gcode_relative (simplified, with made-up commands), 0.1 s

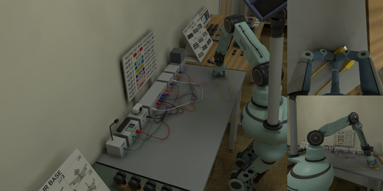R 343 -502 802, 9 -39 -92, -73 -65 21, 5, tips 0 -11 130, 9 5 126, -8 5 130. Base. Camera -65 1486 1977, 40 -73 -55, -90 -42 -9

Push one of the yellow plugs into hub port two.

G91 G1 X-0.1 Y0.0 Z2.9 A-0.2 B-0.1 C0.0 S0.0
M100 (index) 0.2 0.3 1.2
